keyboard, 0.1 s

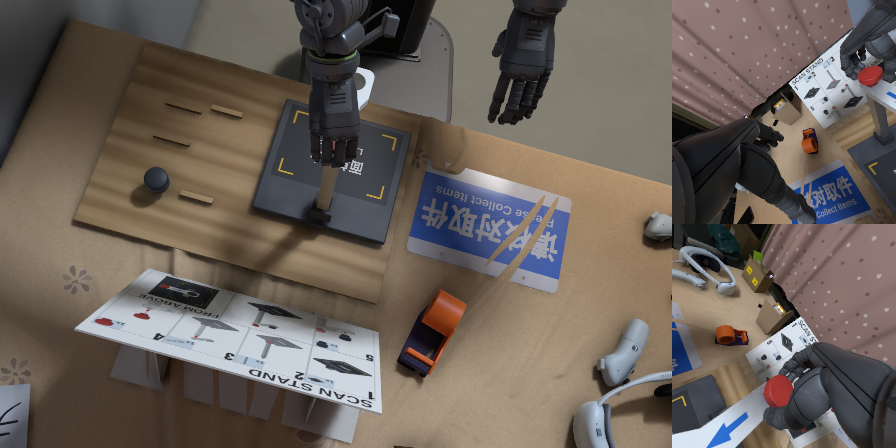R 80 829 387, -1 100 2, 15 2 -99, 41, tips 12 12 104, 17 66 106, 3 66 106, -11 65 102, -23 67 92. L 287 766 448, 0 100 0, 8 0 100, 81, tips 13 10 103, 18 -89 104, 3 -90 105, -11 -90 102, -24 -88 86. Base. Camera 1164, 9 95 30, 100 -9 0

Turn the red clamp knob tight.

R> q10 x1
